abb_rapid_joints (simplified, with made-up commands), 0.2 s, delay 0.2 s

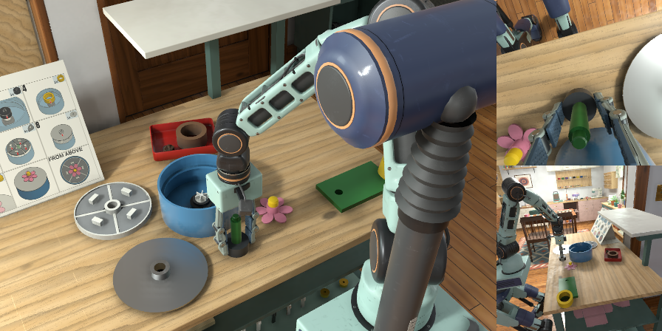R joints 34 24 65 130 -31 45 53, 352 137 31, -1 0 -100, 1 100 0, 53. Torso joints 221. Camera -370 543 932, 65 -40 -64, -53 -85 -1
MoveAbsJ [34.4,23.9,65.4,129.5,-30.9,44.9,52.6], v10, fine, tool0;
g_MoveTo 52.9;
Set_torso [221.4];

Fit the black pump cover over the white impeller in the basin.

MoveAbsJ [36.5,22.5,67.5,129.0,-28.8,46.2,50.8], v60, fine, tool0;
g_MoveTo 43.2;
